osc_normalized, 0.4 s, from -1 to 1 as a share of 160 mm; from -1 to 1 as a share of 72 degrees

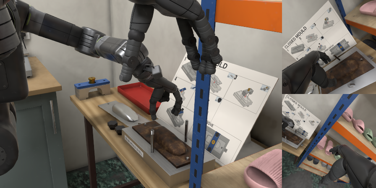R 251 -392 406, 0 0 -100, 100 0 0, 96, tips 15 -12 123, 21 106 124, 4 106 125, -13 107 122, -28 104 102. L 445 -38 143, -1 0 -100, -100 -10 1, 60, tips 15 -9 124, 23 -84 125, 7 -85 125, -10 -40 67, -22 -39 59. Base. Camera 62 -744 524, 37 85 -37, 92 -40 -1

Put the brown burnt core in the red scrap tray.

[-0.001, 0.007, 0.002, 0.000, 0.000, 0.000, -1.00, 0.000, 0.000, 0.000, 0.000, 0.000, 0.000, 0.000, 0.000, 0.000, 0.000, 0.000, 0.000, 0.000, 0.000, 0.000, -0.001, -0.014, -0.341, 0.000, 0.000, 0.000, -0.19, -0.001, -0.020, 0.000, 0.000, 0.019, 0.000, 0.000, 0.019, 0.000, 0.000, 0.000, 0.000, 0.000, 0.000, 0.000, 0.000, 0.000, 0.000]
